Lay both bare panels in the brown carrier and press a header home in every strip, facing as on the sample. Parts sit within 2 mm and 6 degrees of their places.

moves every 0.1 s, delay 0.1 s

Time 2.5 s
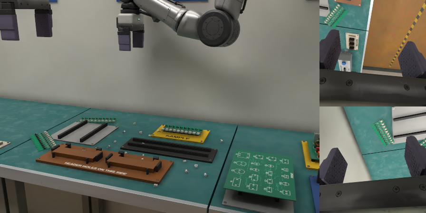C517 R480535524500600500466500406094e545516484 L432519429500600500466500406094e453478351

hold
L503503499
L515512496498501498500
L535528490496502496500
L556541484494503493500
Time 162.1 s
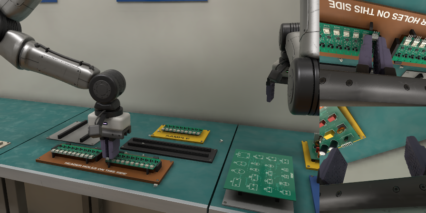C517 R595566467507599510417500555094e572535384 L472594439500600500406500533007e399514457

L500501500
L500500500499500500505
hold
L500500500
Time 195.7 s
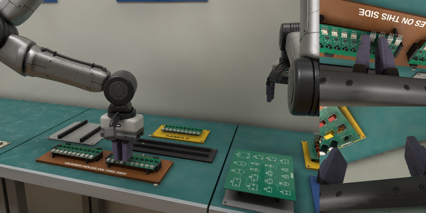C517 R595566467507599510417500555094e573535384 L480594436500600500406500533013e405517441

L498503500
L500507500
L500509500
hold
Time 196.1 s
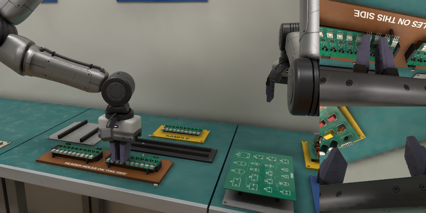C517 R595566467507599510417500555094e573535384 L479594436500600500406500534012e404516441

L500509500
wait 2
L501501501
L502495503501499499497
L506491509503497499500
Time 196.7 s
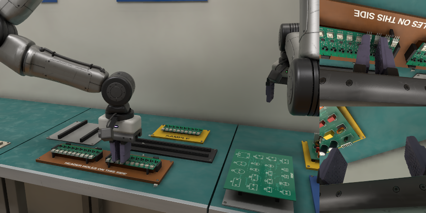C517 R595566467507599510417500555094e572535384 L479594436500600500406500534012e404516441

L510491517505493499500
L519494528508488498500e511508497
L525497538511484497500e517513496
L524503538511485498500e521516494
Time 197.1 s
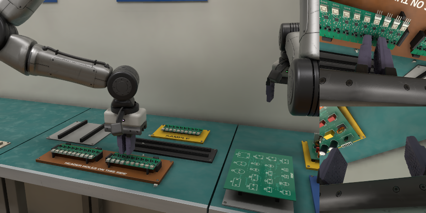C517 R595566467507599510417500555094e573535384 L484591443502600507403500524009e406518440

L519510529509488499500e521515495
L511513517505492499500
L505512507502497500500
L500509502501499500500
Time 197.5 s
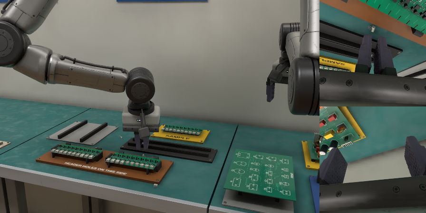C517 R595565467508599510417500555094e572535384 L492594456501598520400500505009e414524439

L500506500
hold
hold
hold
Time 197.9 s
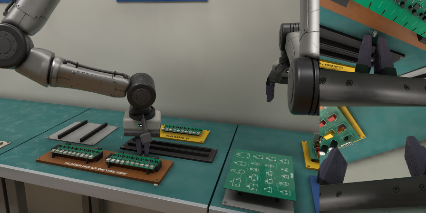C517 R595566467507599510417500555094e572535384 L492597456501598521400500504009e415524438

L500502499
L500504499501500500500
L500504500
L500503500501500500500
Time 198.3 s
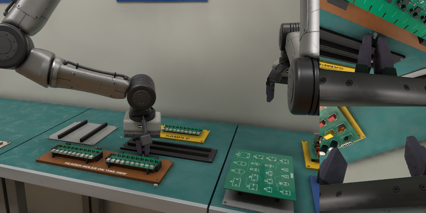C517 R595566467507599510417500555094e572535384 L493598456501598522400500504009e416524438

L500502500
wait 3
L500500500500500500497
hold
hold
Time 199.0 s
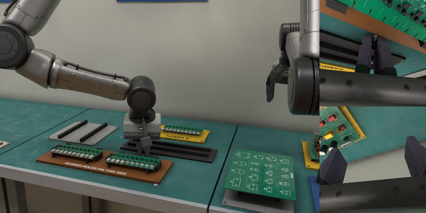C517 R595566467507599510417500555094e572535384 L493599456501597522400500504009e416525438

hold
hold
hold
hold
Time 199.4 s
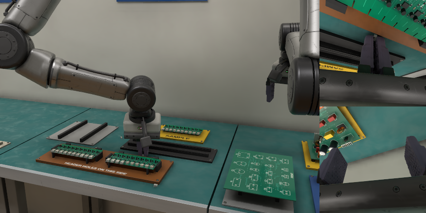C517 R595566467507599510417500555094e572535384 L492599456501597522400500504004e416525438

hold
L500498500
L501495500
L501490499500501500500
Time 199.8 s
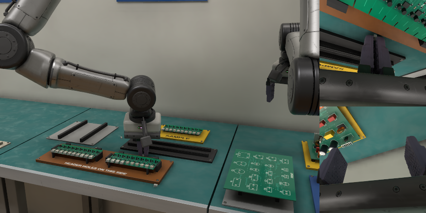C517 R595566467507599510417500555094e572535384 L493598456501598522400500504004e416524438

L505485497500503500500
L518481489500509500500
L532481480500515500500e518511495
L546488471499521500500e530518495
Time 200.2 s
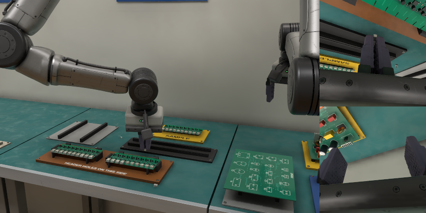C517 R594566467507599510417500555094e572535384 L496592454503598522401500511004e417525437

L552497466499525500500e539521495
L551507467499524500500e541520497
L543515473500521500500e538516500
L526519484500513500500e525510502
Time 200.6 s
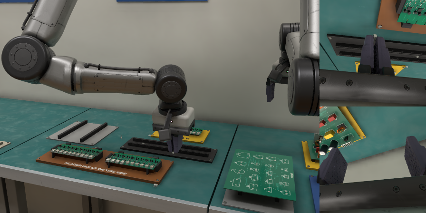C517 R595565467508599510417501555094e573535384 L517590441509598519410500543004e431533435

L510518493499505500500
L501514498499501500500
L499508500
L500504500500500500500
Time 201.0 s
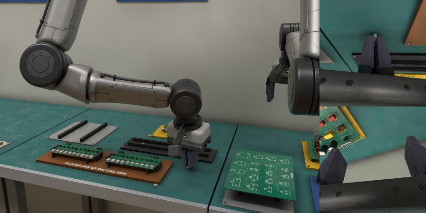C517 R595566467507599510417500555094e572535384 L524597436511598518416500554004e439536435

L500503500
hold
L500501501500500500515
hold
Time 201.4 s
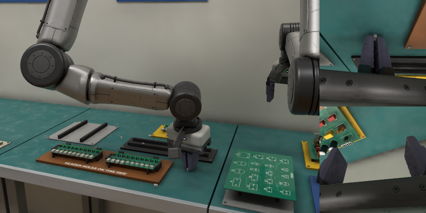C517 R595566467507599510417500555094e572535384 L524599436511598518416500554004e439536435

hold
hold
hold
hold
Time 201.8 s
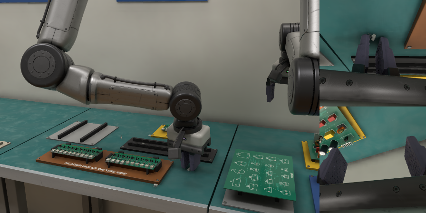C517 R595566467507599510417500555094e573535384 L524599436511598518416500554018e439536436

hold
hold
L500496500
L500491499500498500497
L499485499501491499500
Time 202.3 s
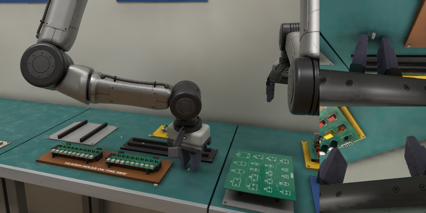C517 R595566467507599510417500555094e572535384 L524598436511598518416500554019e439536435

L498482499502482499500
L497484499504470499500e504490472
L496488499507460499500e510488464
L496493498508455499500e517486460
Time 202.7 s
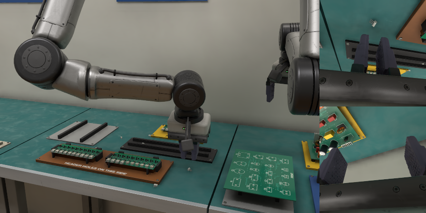C517 R595566467507599510417500555094e572535384 L523591436505597525402500522016e439533427

L496497498508453500500e523486462
L496499498507452502500e528486466
L495501499507453503497e532487470
L495505499506457504500e532490476
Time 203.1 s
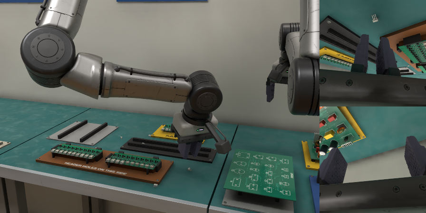C517 R595565467507599510417500555094e572535384 L521590435483593532412500453016e449527411

L496508498505463504497e531493483
L498511499503474503500
L499513500501485501500
L499511500
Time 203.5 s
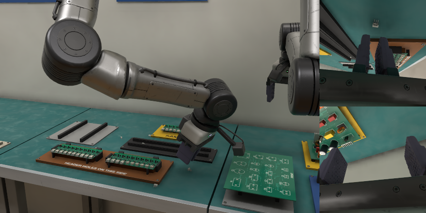C517 R595565467507599510417500555094e572535384 L520593435465590525441500419013e461523404

L500507500500499500500
L500504500
hold
hold
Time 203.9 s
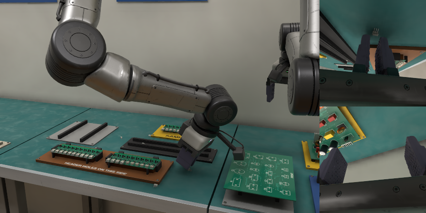C517 R595566467507599510417500555094e572535384 L519596435464590523446500416013e463524404

hold
L500502500
L500504500
L500504500
L500503499
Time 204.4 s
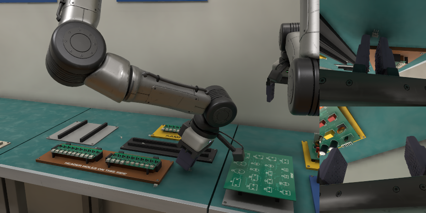C517 R595566467507599510417500555094e572535384 L519597435464590524446500416013e463524404

hold
hold
L501500500500500500497
hold
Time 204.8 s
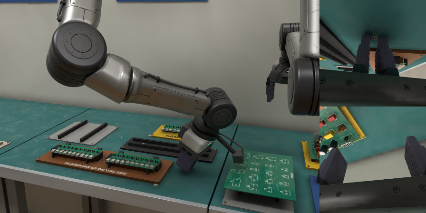C517 R595566467507599510417500555094e572535384 L519598435464590524446500416013e463524405

L500500500
hold
L500500500500500500497
hold
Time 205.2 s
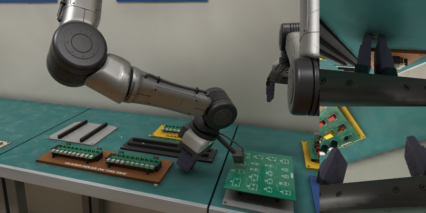C517 R595566467507599510417500555094e573535384 L519598435464590524446500416008e463524405

hold
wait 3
L499496500
L499492500500501500500
L496486500499505499500
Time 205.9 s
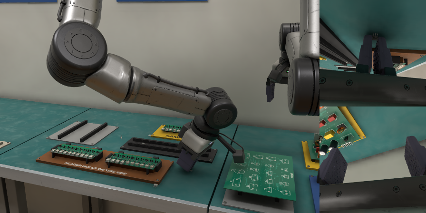C517 R595566467507599510417500555094e572535384 L520598435464590524446500416007e463524404

L490483500498510498500
L478484500495523495500e452497507
L467487500492535492500e431497519
L460493500489542492500e423496532
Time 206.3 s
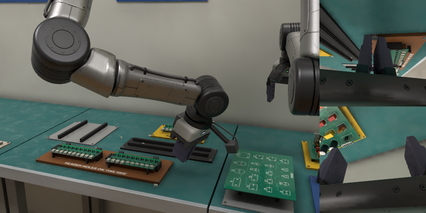C517 R595566467507599510417500555094e573535384 L517592435469592525436500423007e452522404

L458499500486545493500e426495543
L459502501485546496500e433494552
L460503500485545498500e445494555
L465505500487538500500e460495550
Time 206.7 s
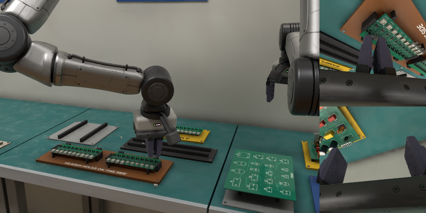C517 R595566467507599510417500555094e573535384 L500589434495598519403500476007e421520422

L473506500490530501500
L483507500493520501500
L491508500496510501500
L497507500498504501500
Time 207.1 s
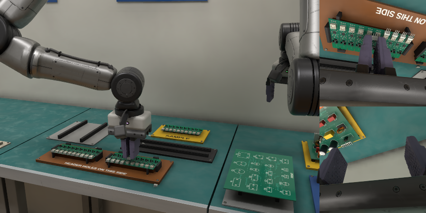C517 R595566467507599510417500555094e573535384 L485592434501600501405500531007e408518439

L500505500
L500503499
hold
hold
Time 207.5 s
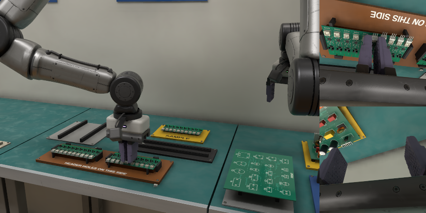C517 R595566467507599510417500555094e573535384 L484594434500600500406500535007e408519440

hold
hold
L501501500
hold
L500501501500500500505
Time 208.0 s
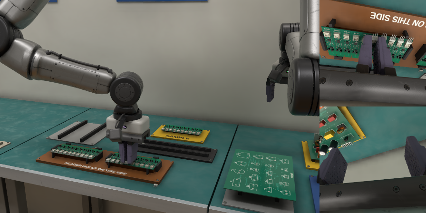C517 R595566467507599510417500555094e573535384 L484594434500600500406500534007e408519440

L500500501
hold
hold
hold
hold
